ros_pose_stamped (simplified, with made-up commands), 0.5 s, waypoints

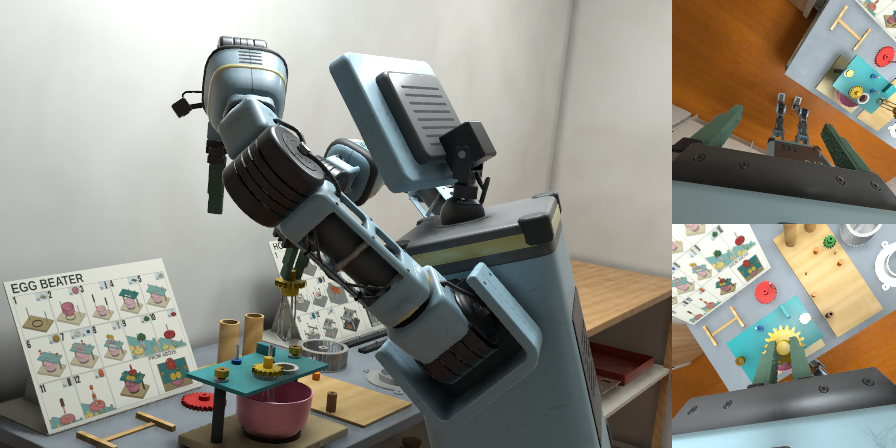R 418 -230 1148, 29 -25 -92, -65 -76 0, 17. L 406 161 1332, 0 0 -100, 0 -100 0, 110. Base. Camera -104 1510 1544, 24 -96 -16, -96 -26 9
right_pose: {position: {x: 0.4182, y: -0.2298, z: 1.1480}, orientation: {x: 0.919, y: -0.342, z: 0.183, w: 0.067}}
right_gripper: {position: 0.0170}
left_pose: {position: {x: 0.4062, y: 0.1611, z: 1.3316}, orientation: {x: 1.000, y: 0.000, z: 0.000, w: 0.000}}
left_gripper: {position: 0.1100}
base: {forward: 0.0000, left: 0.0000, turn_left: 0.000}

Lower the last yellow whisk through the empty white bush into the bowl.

right_pose: {position: {x: 0.4078, y: -0.2065, z: 1.1141}, orientation: {x: 0.922, y: -0.337, z: 0.179, w: 0.065}}
right_gripper: {position: 0.0000}
left_pose: {position: {x: 0.4063, y: 0.1608, z: 1.3319}, orientation: {x: 1.000, y: 0.000, z: 0.000, w: 0.000}}
base: {forward: 0.0000, left: 0.0002, turn_left: 0.000}
